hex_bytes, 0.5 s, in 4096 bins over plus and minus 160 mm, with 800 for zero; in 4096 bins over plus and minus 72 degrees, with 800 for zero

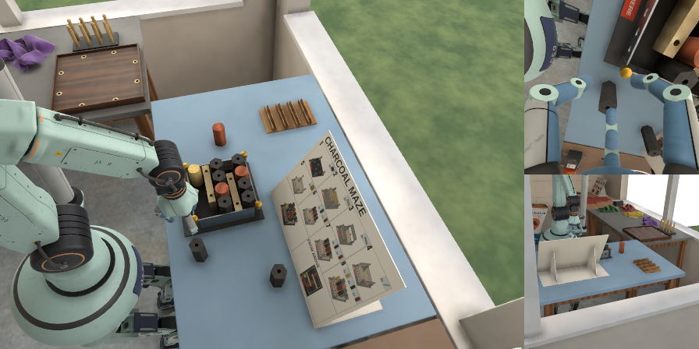R -193 799 384, -1 100 1, 100 1 9, 56, tips 0 -36 147, 31 18 147, -31 18 146. Base. Camera 932, 1 84 55, 100 -1 0

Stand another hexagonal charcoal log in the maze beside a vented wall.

58690D8B78068038999B6800800800800800800800800800800800800
